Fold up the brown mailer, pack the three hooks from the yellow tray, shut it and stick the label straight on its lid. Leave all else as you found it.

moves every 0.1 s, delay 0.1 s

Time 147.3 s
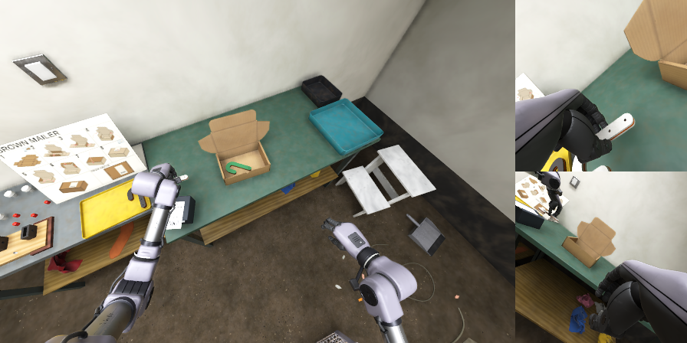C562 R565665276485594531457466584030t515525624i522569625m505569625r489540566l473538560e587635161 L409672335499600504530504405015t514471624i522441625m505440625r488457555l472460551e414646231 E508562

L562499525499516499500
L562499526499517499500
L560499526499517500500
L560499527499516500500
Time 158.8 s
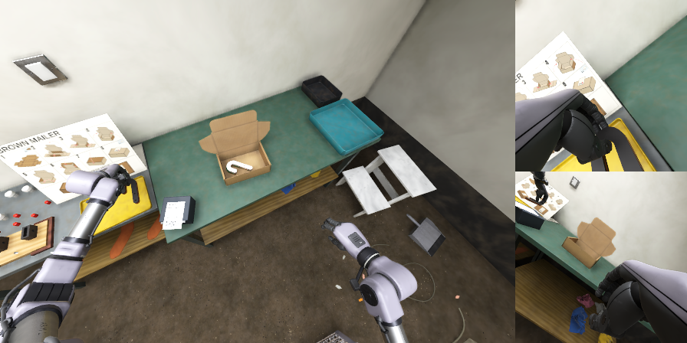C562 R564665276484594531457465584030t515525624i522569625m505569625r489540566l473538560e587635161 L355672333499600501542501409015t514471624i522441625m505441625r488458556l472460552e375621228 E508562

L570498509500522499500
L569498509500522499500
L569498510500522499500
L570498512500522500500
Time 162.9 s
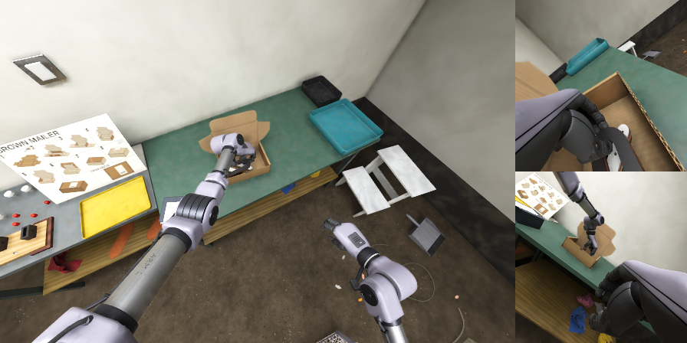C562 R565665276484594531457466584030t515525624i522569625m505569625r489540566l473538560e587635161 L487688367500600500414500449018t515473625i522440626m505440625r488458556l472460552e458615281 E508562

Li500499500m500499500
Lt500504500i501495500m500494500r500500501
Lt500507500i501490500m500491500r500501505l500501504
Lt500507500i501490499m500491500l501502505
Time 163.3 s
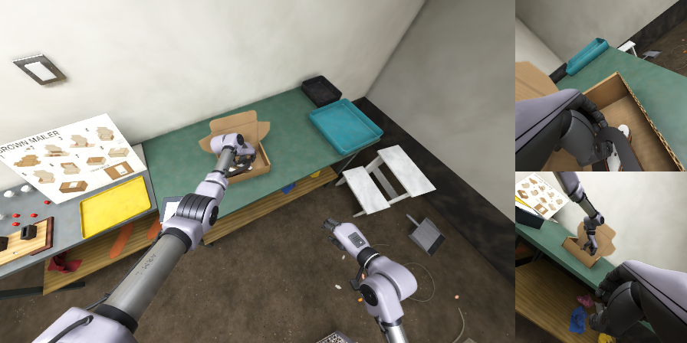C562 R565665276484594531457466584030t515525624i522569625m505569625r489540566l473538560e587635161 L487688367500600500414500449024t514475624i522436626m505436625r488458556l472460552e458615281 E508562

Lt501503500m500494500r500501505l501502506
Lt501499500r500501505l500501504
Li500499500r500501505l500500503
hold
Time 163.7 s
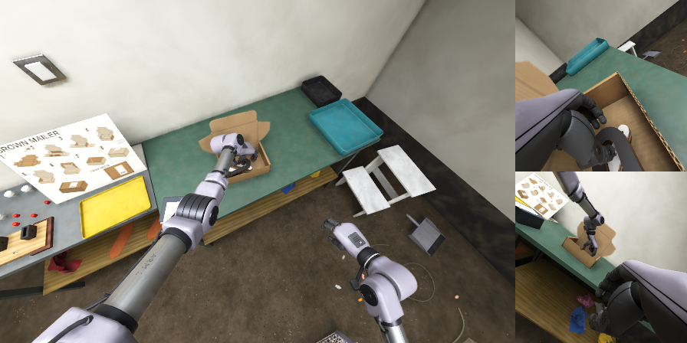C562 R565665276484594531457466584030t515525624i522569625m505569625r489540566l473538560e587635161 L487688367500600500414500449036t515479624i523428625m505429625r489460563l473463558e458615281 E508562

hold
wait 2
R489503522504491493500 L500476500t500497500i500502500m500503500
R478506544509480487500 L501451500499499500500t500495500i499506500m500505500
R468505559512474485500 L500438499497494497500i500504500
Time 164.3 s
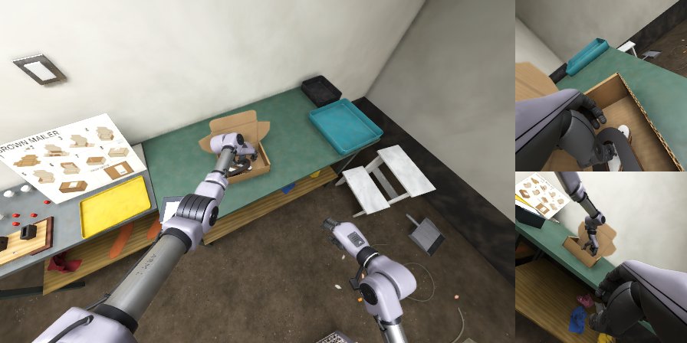C562 R562666281488594533449466579030t515525624i522569625m505569625r489540566l473538560e575644172 L487682367501600500414501449033t515477624i523429625m505430625r489460566l473462559e458619279 E508562

R471505558512474484500 L504439496494488493500t500496500i500504500m500505500
R472506555512474483500 L509443489491482488500t500496500i500504500m500504500
R472506554513474483500 L509445488490478486500
R472506555513475484500 L508447491489476486500i500501500
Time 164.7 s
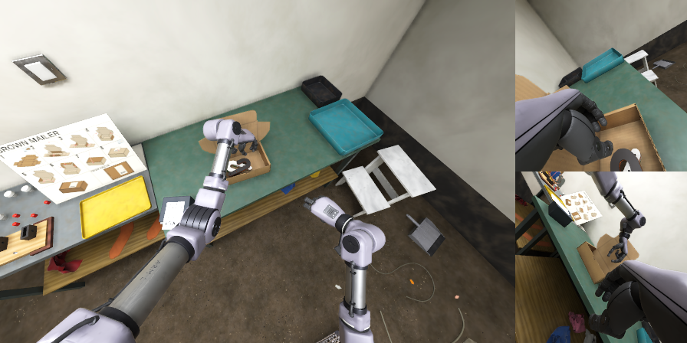C562 R550669305494589546417470547030t515525624i522569625m505569625r489540566l473538560e555652202 L490657365513599493425505433022t515472624i522435625m505436625r489460566l473462559e460624274 E508562

R472506556512474484500 L508446494489476486500t500491498i500503499m500505498r500500499l500500499
R472506556512474483500 L506447500489476485500t500499500i500501500m500501500r500500501l500500501
R474506553512476484500 L503448505489477485500t500496499i500502500m500502500r500500499l500500499
R483504534508484490500 L501449510488476485500t500503501i500498501m500498501r500500501l500500501
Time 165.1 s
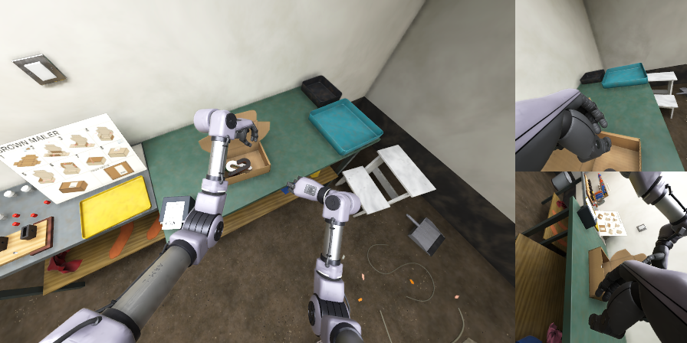C562 R540671325494582557402483514030t515525624i522569625m505569625r489540566l473538560e547649222 L493638362532594488450506414013t515466623i522437624m505439624r489460565l473462559e461624273 E508562

R494501513503494496500 L499450514489476486500i500500501
R501501499 L499452515489476486500
L498455515490478486500m500499500
L499471511494486491500t500501500
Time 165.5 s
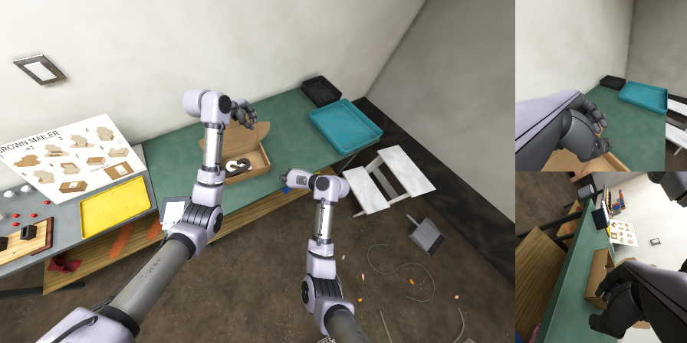C562 R535671334493579562400492499030t515525624i522569625m505569625r489540566l473538560e544645232 L494617368555583489482499402017t515469624i522436626m505437625r489460566l473462560e461618279 E508562

L500488505
hold
hold
hold
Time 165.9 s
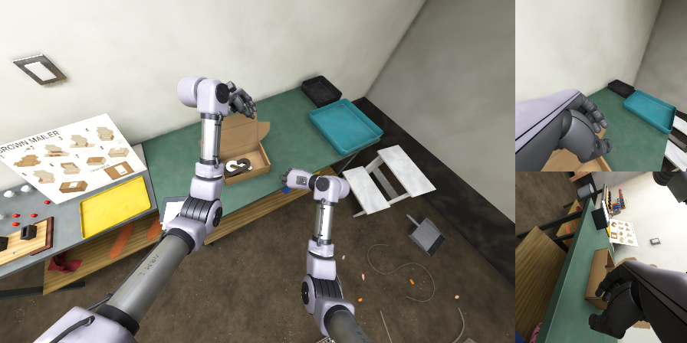C562 R536672334493579562400492500030t515525624i522569625m505569625r489540566l473538560e544645231 L494609370563578492494494400018t515470624i522437626m505437625r489460566l473462560e461614281 E508562

hold
hold
R500500501
hold
hold
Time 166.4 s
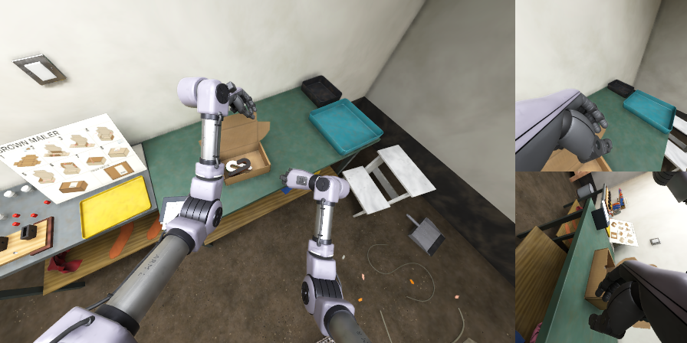C562 R536672334493579562400492500030t515525624i522569625m505569625r489540566l473538560e544645231 L494609370563578492494494400018t515470624i522437626m505437625r489460566l473462560e461615281 E508562

hold
B501499501
B504494509
L500499500 B509485523
B515474541
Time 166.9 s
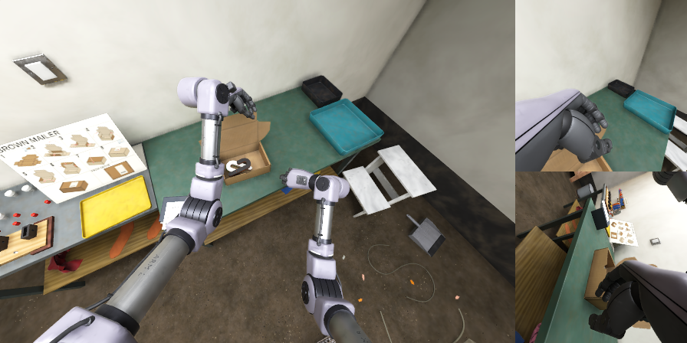C562 R535672334493579562400492500030t515525624i522569625m505569625r489540566l473538560e545645233 L494609370562578492494494400018t515470624i522437626m505437625r489460566l473462560e461615281 E508562

B521465555
R502499501 B526459566
B529455572
B529455573
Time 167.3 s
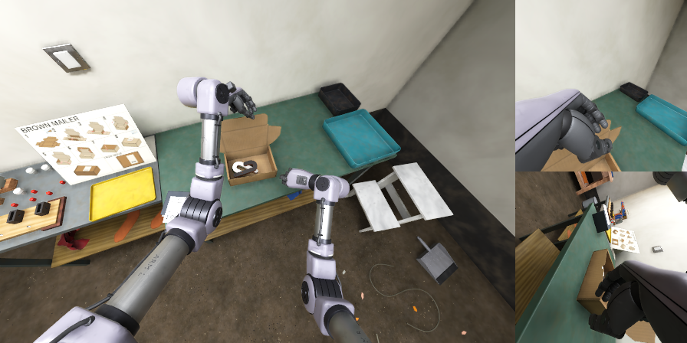C562 R536672335493579562400492500030t515525624i522569625m505569625r489540566l473538560e544645232 L494609370563578492494494400018t515470624i522437626m505437625r489460566l473462560e461615281 E508562

B528457570
B524462561
B519469550
B513479534
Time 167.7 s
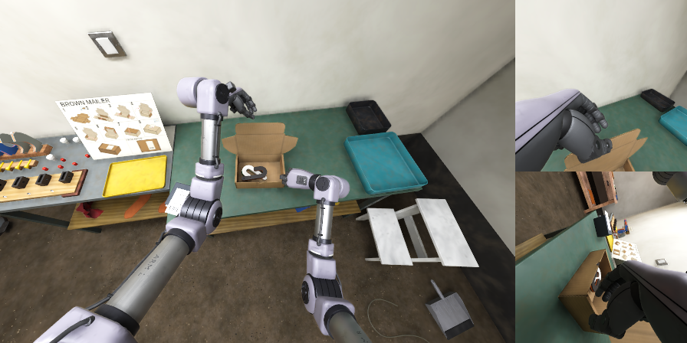C562 R536671335493579562400492500030t515525624i522569625m505569625r489540566l473538560e545645233 L494609370563577492494494400018t515470624i522437626m505437625r489460566l473462560e461615281 E508562

B506490516
hold
hold
hold
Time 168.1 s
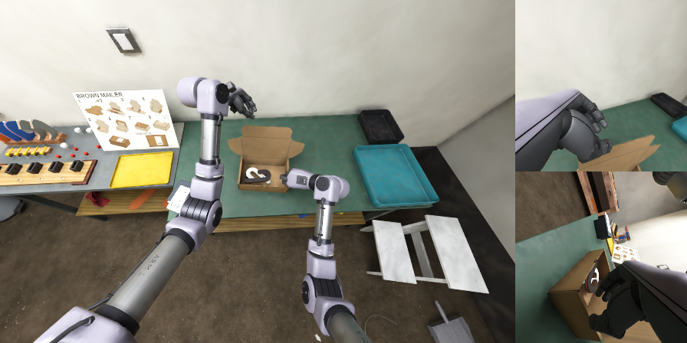C562 R536671335493579562400492500030t515525624i522569625m505569625r489540566l473538560e544645231 L494609370563578492494494400018t515470624i522437626m505437625r489460566l473462560e461615281 E508562

hold
hold
hold
R499505502i500499500 L496514500t500499500i500501499m500501500
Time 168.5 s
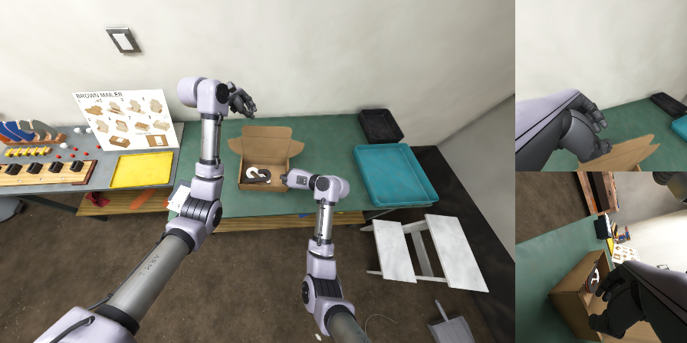C562 R536671335493579562400492500030t515525624i522569625m505569625r489540566l473538560e544645231 L494609370563578492494494400018t515470624i522437626m505437625r489460566l473462560e461615281 E508562

R498509504 L492528500
R497513505t500504500i500498500m500498500r500500499l500500499 L491535499
R497515505t500501500m500499500r500501500 L494532499
R499521509 L501527499
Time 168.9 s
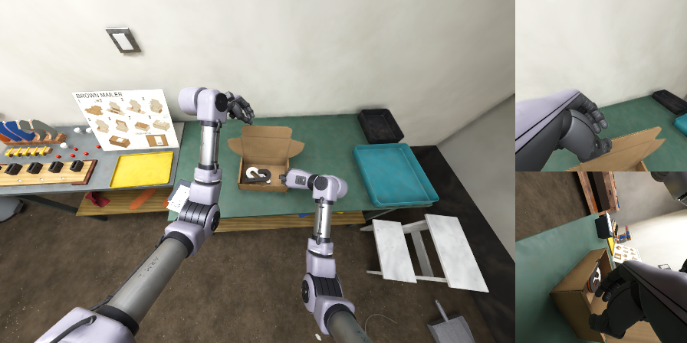C562 R535675336493579561400492500029t515525624i522568625m505569625r489540566l473538560e544645232 L491618370563578492494494400016t515469624i522438625m505438625r489460566l473462560e459619278 E508562

R501523510t500506499i500496499m500497499r500500499l500500499 L508519498
R501517508t500500501i500499500m500499500r500499500l500500501 L508510499
R501506503t500502500i500499500m500499500l500500501
Rt501506498i500497499m500497499r500500498l500500499
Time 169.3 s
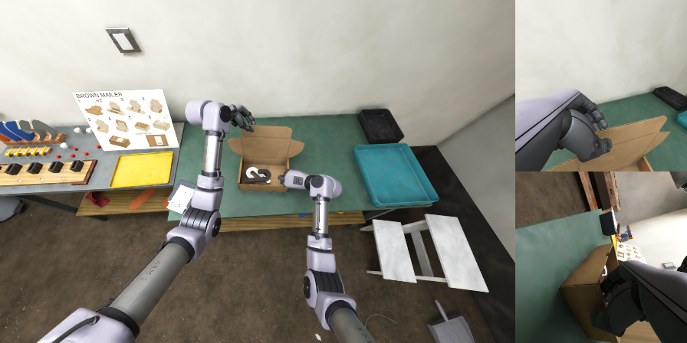C562 R535683339493579561400492500022t515529624i522565625m505566625r489540565l473538559e545643235 L493626370563578492494494400016t515469624i522438625m505438625r489460566l473462560e459622275 E508562

Rt500499500i500501500m500500501r500501500l500500499
Rm500500501r500500501l500500501
Rl500500501
hold
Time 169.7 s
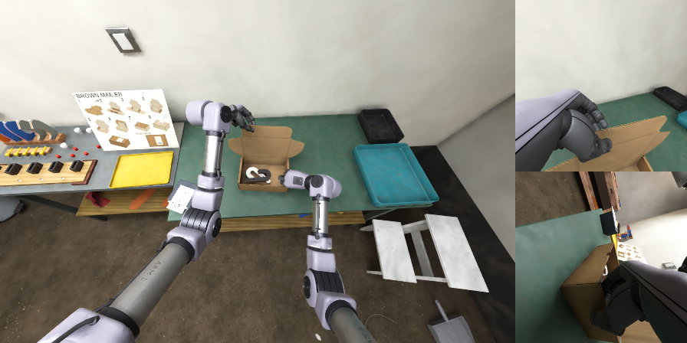C562 R535683339493579562400492500022t515529624i522566625m505566625r489540565l473538559e545643235 L493626370563578492494494400016t515469624i522438625m505438625r489460566l473462560e459622275 E508562

hold
hold
hold
R499500499 L501500499
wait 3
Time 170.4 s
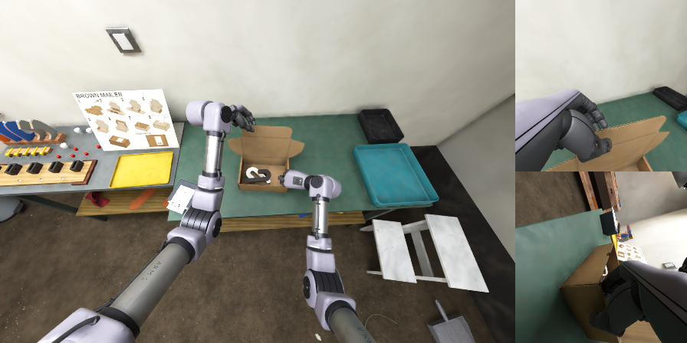C562 R535683339493579562400492500024t515527624i522567625m505566626r489540566l473538560e545644235 L493626370563578492494494400016t515469624i522438625m505438625r489460566l473462560e460622275 E508562

hold
Rt500504500i500497500m500496500 Lt500497500i500502500m500503500
Rt500506500i500496500m500494500 Lt500496500i500503500m500504500
Ri500496500 Lt500496500m500505500
Rt500505500i500496500m500494500 Lt500496500i500503500m500505500
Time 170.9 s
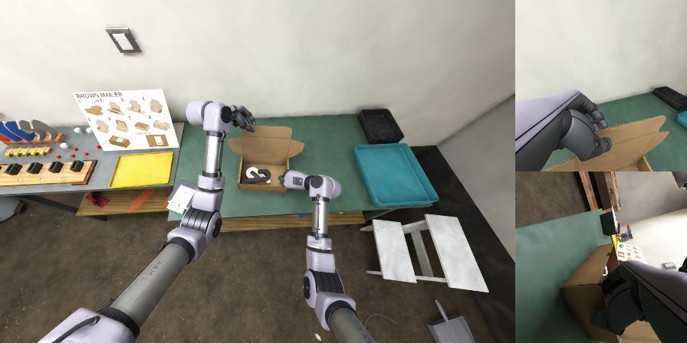C562 R535683339493579562400492500017t515531624i522564625m505562626r489540566l473538560e545644235 L493626370563578492494494400011t515466624i522440625m505441625r489460566l473462560e460622275 E508562

Rt500504500i500496500m500494500 Lt500496500i500503500m500505500
Rt500504500i500496500m500494500 Lt500496500i500504500m500505500
Rt500499500i500495500m500494499 Lt500496500i500504500m500505500
Ri500495500m500499499 Lt500499500i500504500m500500499
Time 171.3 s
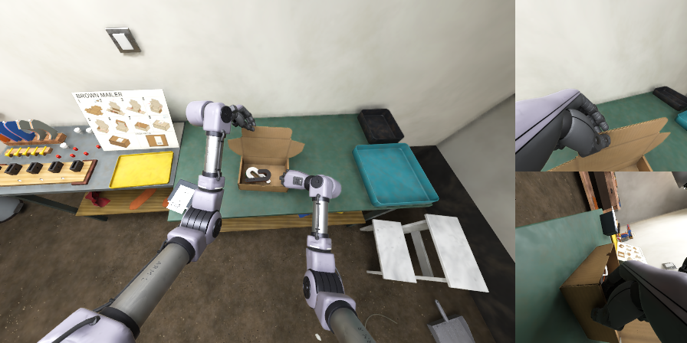C562 R535683339493579562400492500009t515534625i522560625m505557626r489540566l473538560e545644235 L493626370563578492494494400003t515462624i521443625m505445625r489460566l473462560e460622275 E508562

Ri500495500 Lt500501500i500504501
Ri500495500 L500500500i500504500m500499499
Rt501508498i500497499m500495498r500500499 Lt501486495i500505497m500508497r500500499l500500499
Rt502521493i499491496m500489495r500500497l500500498 Lt503473488i499510494m500514494r500500497l500500497
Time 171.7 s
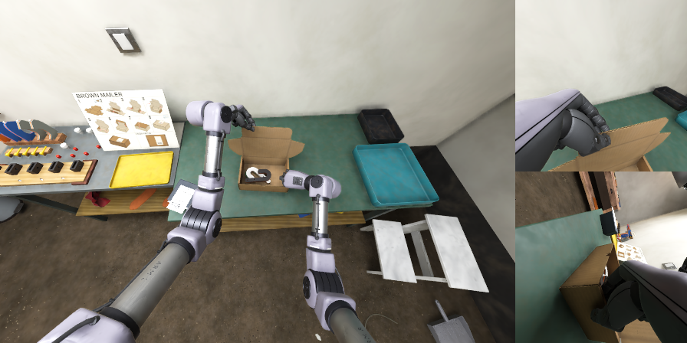C562 R535683339493579562400492500008t515532625i521555626m505556625r489540566l473538560e545644235 L493626370563578492494494400002t515463625i521447626m505445625r489460566l473462560e460622275 E508562

Rt504533485i499485492m500484491 Lt505464482i499514492m500517491
Rt504534484i499483492m500483491r500500497l500500497 Lt505467483i499515493r500500497
Rr500500497 Lr500500497l500500498
Rr500500497l500500498 Lm500517491l500500498
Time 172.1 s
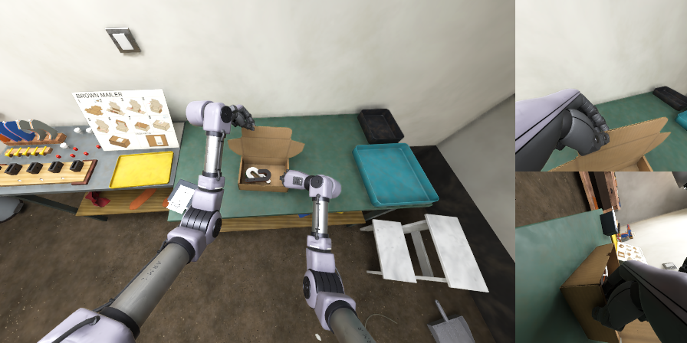C562 R535683339493579562400492500004t515536624i521555625m505555625r489540563l473538558e545644235 L493626370562578492494494400000t515459624i521447624m505447625r489460563l473462557e460622275 E508562

Rm500483490r500500497l500500498 Lr500500497l500500498
Rr500500497l500500498 Lr500500497l500500498
hold
Rt505532484r500501498l500501498 L500500499506500499500m500517490r500499497l500499498
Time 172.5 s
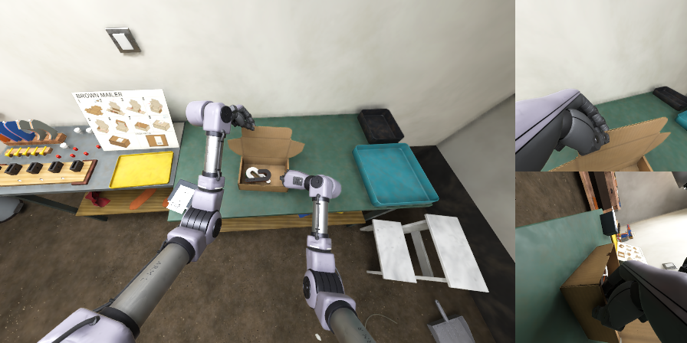C562 R535683339493578562400492500004t514536624i521555625m505555625r489540559l473538555e545644235 L493626370562578492494495400000t515459624i521447625m505447625r489460560l473462555e460622275 E508562

L500501498519500499500
L500503497529500498500
Rr500501499l500501498 L500504497532500498500i499516492r500499499l500499498
L500506497533500498500
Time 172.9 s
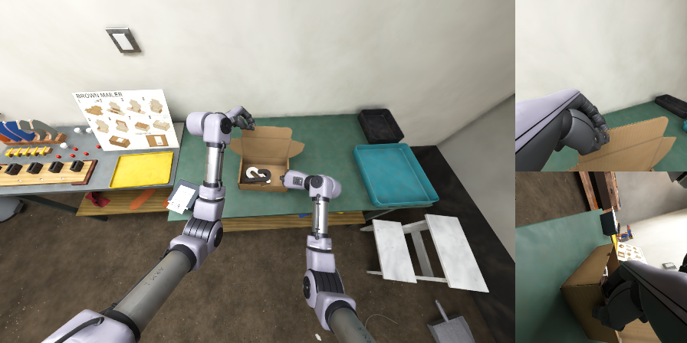C562 R535683339493579562400492500004t515536624i521555625m505555625r488541558l473539553e545644235 L493626370564577510494517402000t515459624i521446625m505448625r488459557l473461553e460629268 E508562

L500509496534500498500t504470484i499518491r500498499
Rm500482490r500501499l500501499 L500515497533500497500t503472485i498520490l500499499
L501523499533500497500
L501529499529500498500t501475487i498524489
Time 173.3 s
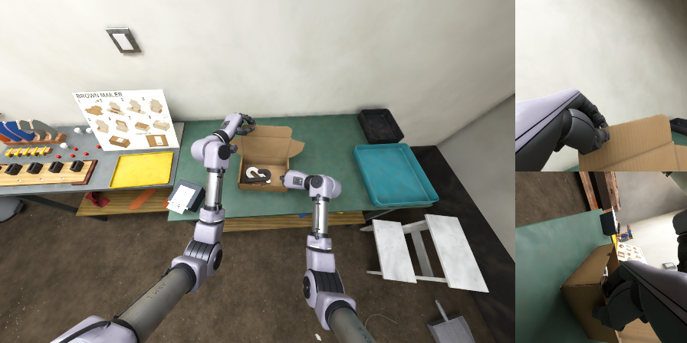C562 R535683339493578562400492500003t515536624i521555625m505555625r488542556l472540551e545644234 L493628370566559547495566425000t518455622i521441626m505448625r488457556l472460551e457641251 E508562

L501531497521500499500t501473486i498522491
L501529495516500499500
L501527495515500499500
L501524495514500499500
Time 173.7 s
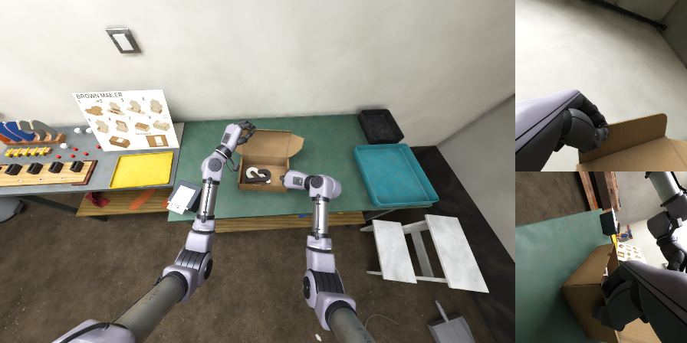C562 R535683339493578562400492500003t514536624i521555625m505555625r488542556l472540551e545644234 L493635370567540563497586449000t517453622i521442626m505444626r488457556l472460551e448644248 E508562

L501522494514501500500t503473485i498519492
L501520493514501499500
L500519493514501499500t505471483i499517493
L500519493515500499500
